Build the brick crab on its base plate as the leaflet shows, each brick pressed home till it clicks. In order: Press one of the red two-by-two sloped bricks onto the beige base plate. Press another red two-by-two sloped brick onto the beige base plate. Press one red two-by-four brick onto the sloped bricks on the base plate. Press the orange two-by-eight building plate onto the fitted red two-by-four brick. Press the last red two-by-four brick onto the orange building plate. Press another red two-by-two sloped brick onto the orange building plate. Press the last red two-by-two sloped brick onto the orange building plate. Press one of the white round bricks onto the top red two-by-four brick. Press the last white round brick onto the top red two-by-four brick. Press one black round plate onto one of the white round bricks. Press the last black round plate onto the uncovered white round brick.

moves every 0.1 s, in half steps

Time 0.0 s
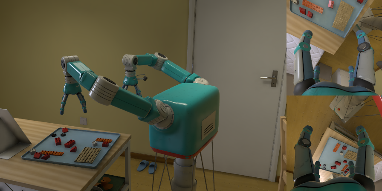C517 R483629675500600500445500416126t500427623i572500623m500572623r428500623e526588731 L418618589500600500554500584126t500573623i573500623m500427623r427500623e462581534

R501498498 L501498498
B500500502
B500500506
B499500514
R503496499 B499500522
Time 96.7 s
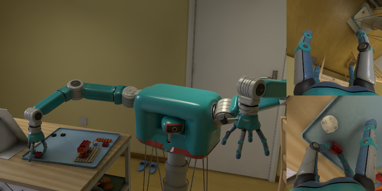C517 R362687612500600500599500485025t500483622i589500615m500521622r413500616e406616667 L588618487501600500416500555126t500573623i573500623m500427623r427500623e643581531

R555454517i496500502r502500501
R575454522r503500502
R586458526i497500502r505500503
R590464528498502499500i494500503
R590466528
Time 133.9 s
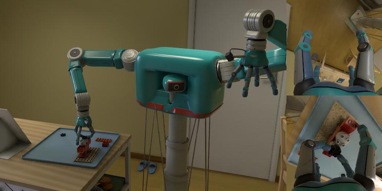C517 R422670621500600500406500534026t500480611i575500622m500520611r420500620e407573677 L589565487501600500416501555126t500573623i573500623m500427623r427500623e642543523

R499512502t500515489m500478484
R499510502
Rt500516489m500476483
Rt500517488m500475481
Rt500518487m500473479
Rt500519487
R499498502t500510494m500484491r498500499
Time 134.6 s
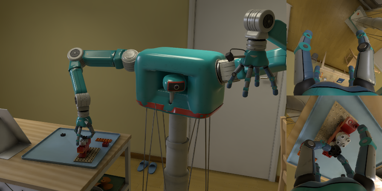C517 R422670621499600500406500533027t500480611i575500622m500520611r420500620e407574677 L589566487501600500416501555126t500573623i573500623m500427623r427500623e642543523

R499496502t500499500m500499500r499500500
Rt500498500m500501500
R500496500t500497500m500503500
R502492501t500496500m500505500
R502486501t500494500i506500497m500507500r496500497
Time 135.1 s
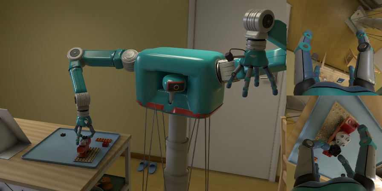C517 R422670622500600500406500534033t500477611i575500621m500522611r419500620e408573677 L588565487501600500416501555126t500573623i573500623m500427623r427500623e642543523

R495472509i511500494m500506500r491500494
R484456521i515500491r489500492
R467462541i512500493r489500492
R450488564500498500500i508500495r493500494
R439512580500496500500i506500496r494500495
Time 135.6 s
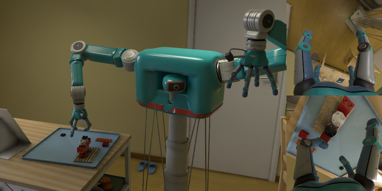C517 R414664632500600500405500533042t500472611i591500612m500527611r408500612e411565686 L588565487501600500416501555126t500573623i573500623m500427623r427500623e642543523

R437524584500494500500i505500496r497500497
R438528582500494500500r497500497
R439530580500496500500r498500498
R438530582500496500500r498500498
R438530582500496500500i501500499
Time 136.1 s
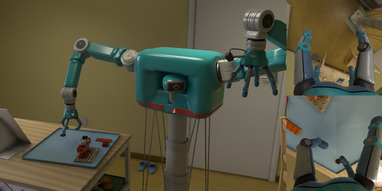C517 R396672655500600500404500528042t500472611i596500609m500527611r405500609e415562695 L588565487501600500416501555126t500573623i573500623m500427623r427500623e642543523

R438528582499496502500
R438528582499494502500
R440528578502494501500
R443528573502496501500
R454526561500496500500
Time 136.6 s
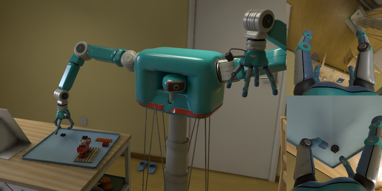C517 R380680675500600500403500525042t500472611i596500608m500527611r404500609e415566696 L588565487501600500416501555126t500573623i573500623m500427623r427500623e642543523

R468522544e493524492
R482516524
R492504509
R500500504
hold
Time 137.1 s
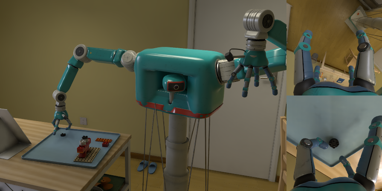C517 R377683680500600500403500524042t500472611i596500608m500527611r404500609e414570695 L588565487501600500416501555126t500573623i573500623m500427623r427500623e642543523

hold
hold
R503520499500498500500
R503542499
R502548501
R501540503
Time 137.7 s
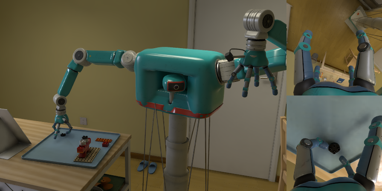C517 R377690680500600500403500523042t500472611i596500608m500527611r404500609e413576693 L588565487501600500416501555126t500573623i573500623m500427623r427500623e642543523

R502522501
hold
Rr501500501
hold
Rr502500502
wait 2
Rt500509500m500492500r501500501
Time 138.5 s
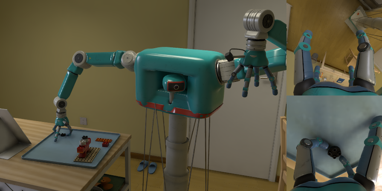C517 R377693680500600500403500523042t500473611i596500608m500527611r403500608e412579692 L588565487501600500416501555126t500573623i573500623m500427623r427500623e642543523

Rt500502500m500498500
Rt500505498i497500502m500493497r503500503
Rt500507496i495500504m500489494r505500504
Rt500510495i495500504m500486492
Rt500507497i495500504m500491496r505500504
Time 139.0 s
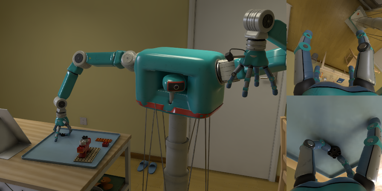C517 R377693680500600500403500523028t500480610i592500612m500520609r404500609e412579692 L589565487501600500416501555126t500573623i573500623m500427623r427500623e642543523

R500496500i495500504m500490496r505500504
R500490500t500507497i495500504m500489495r505500504
R505478491t500508496i494500504m500488494
R512462479t500507497i494500504m500491496r505500504
R525454459500498500500i494500504r505500504
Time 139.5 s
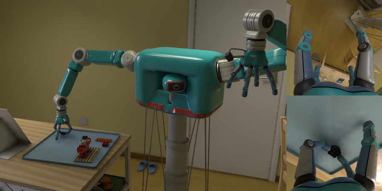C517 R379688677500600500403500523027t500480611i585500617m500520610r409500612e413574693 L588565487501600500416501555126t500573623i573500623m500427623r427500623e642543523

R541450440t500505498i494500503m500493497r505500504
R549452426500498500500t500504498i494500503m500494497r506500504
R552456419500498500500i495500503r506500504
R555460419500498500500i495500502r506500504
R553462418500498500500i496500502r506500503
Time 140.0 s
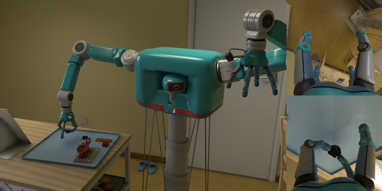C517 R392676656499600500402499520027t500480611i577500621m500520610r416500618e413565693 L588565487501600500416501555126t500573623i573500623m500427623r427500623e642543523

R553462418501498498500r506500503
R554462416501498498500r506500503
R556464417500498500500r505500503
R555464419498496499500e487502463
R555466419e484504454
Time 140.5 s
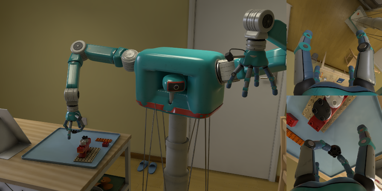C517 R407667633500600500402500518027t500480611i575500622m500520610r424500622e411564687 L588565487501600500416501555126t500573623i573500623m500427623r427500623e642543523

R554468416500498500500e483512449
R555478419500498500500e483522445
R553490422
R542508439500498500500
R525522464
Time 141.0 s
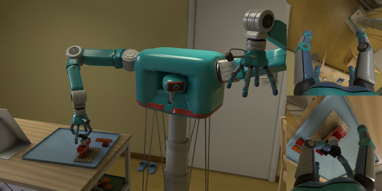C517 R420665613500600500401500516027t500480611i575500622m500520610r424500622e407570672 L588566487501600500416501555126t500573623i573500623m500427623r427500623e642544523

R511524485
R504512498
hold
hold
hold
hold
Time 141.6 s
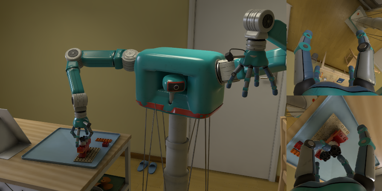C517 R420668612500600500401500516027t500480611i575500622m500520610r424500622e406573669 L588565487501600500416501555126t500573623i573500623m500427623r427500623e642544523

R503500506500502500500
R503502511
R501500510499502497500
hold
R502498501500500500500
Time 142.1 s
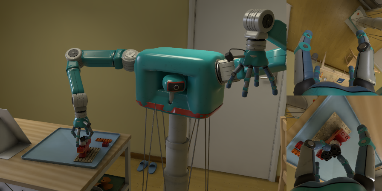C517 R421668614501600500402501517027t500480611i575500622m500520610r424500622e406573670 L588565487501600500416501555126t500573623i573500623m500427623r427500623e642544523

R502498501
hold
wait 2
Rt500505497i501500500m500493496r499500499
R500504500t500508495i502500499m500488493
R499508502499502502500i501500500m500487492
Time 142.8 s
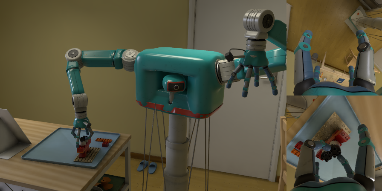C517 R421669613500600500402500517027t500480611i576500622m500520610r424500622e406573670 L588565487501600500416501555126t500573623i573500623m500427623r427500623e642544523

R499512502t500510494m500486491
R502512501i499500500r501500500
R501514503t500512493i499500500m500483490
R501514503t500514491m500480487
Rt500515490m500477484
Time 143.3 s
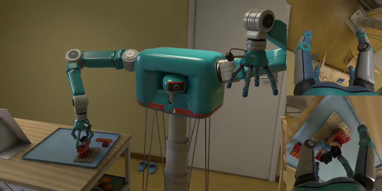C517 R421671614499600499402500518027t500481610i576500622m500521610r425500622e406574670 L589566487501600500416501555126t500573623i573500623m500427623r427500623e642544523

Rt500517489m500475482
Rt500518487m500473479
Rt500519486m500472477
R499498502500500500500t500515490m500477484
Rt500505497m500491496
R499498502503500499500t500499500m500501500
Rt500498500m500502500
R502496501500500500500t500496500m500504500
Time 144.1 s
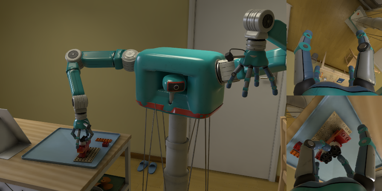C517 R421671614500600500402500518028t500480610i576500622m500521610r425500622e406574669 L588565487501600500416501555126t500573623i573500623m500427623r427500623e642544523

R502490501t500495500m500505500
R502480501t500490502i510500495m500513505r491500495
R504460498t500487509i512500494m500517512r488500494
R507440495t500477512i512500493m500524512r485500491
R518424485t500480509i510500493m500520508r489500493
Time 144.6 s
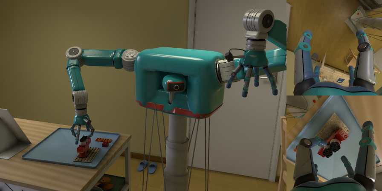C517 R421663613500600500402500518061t500464618i587500616m500539620r415500616e407570672 L588565487501600500416501555126t500573623i573500623m500427623r427500623e642544523

R529418477t500486504r492500494
R537424471t500494501r494500496
R541436468i505500496r496500497
R535454471t500497500r496500497
R525470480t500498500m500501500
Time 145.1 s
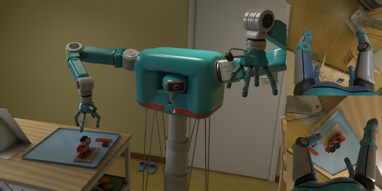C517 R431645605500600500402500518088t500450623i592500612m500551623r405500610e406565668 L588565487501600500416501555126t500573623i573500623m500427623r427500623e642544523

R514484492i503500497
R505494498i503500497
Ri503500497
R500498500i502500498
hold
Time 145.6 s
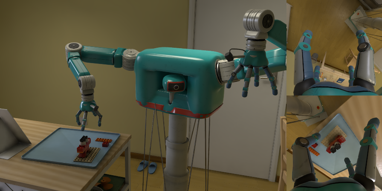C517 R432643604500600500402500518090t500448623i592500612m500551623r403500608e406564666 L588565487501600500416501555126t500573623i573500623m500427623r427500623e642544523

hold
Ri504500496
hold
hold
hold
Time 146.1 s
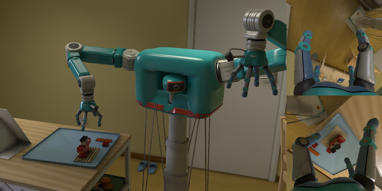C517 R432643604500600500402500518090t500448623i592500612m500551623r403500608e406564666 L588565487501600500416501555126t500573623i573500623m500427623r427500623e642544523

done
